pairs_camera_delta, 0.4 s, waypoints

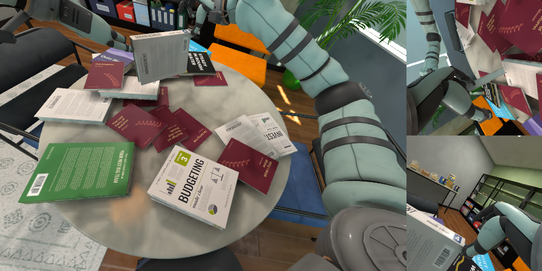R -52 -330 415, -66 18 73, -37 -92 -11, 40, tips 9 4 104, 12 75 106, 5 37 63. L -208 -220 334, -7 -34 94, -93 -32 -19, 40, tips 13 -3 104, 13 -74 105, 5 -36 62. Base. Head -24 35. Camera 1134, 16 -54 -82

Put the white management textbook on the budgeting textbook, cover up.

R: position x=-4 y=+2 z=-4 rotation rx=-0.6 ry=-0.4 rz=+0.8 grip=-2 thumb thumb_x=+20 thumb_y=+2 thumb_z=+0 index index_x=+0 index_y=+0 index_z=+0 middle middle_x=+0 middle_y=+0 middle_z=+0 | L: position x=+3 y=-1 z=+0 rotation rx=+0.4 ry=+0.1 rz=-0.4 grip=+8 thumb thumb_x=+0 thumb_y=+0 thumb_z=+0 index index_x=-5 index_y=-17 index_z=-4 middle middle_x=+0 middle_y=+0 middle_z=+1 | base forward=-21 left=+23 turn_left=-4.0 | head pan=+0.1 tilt=+0.0
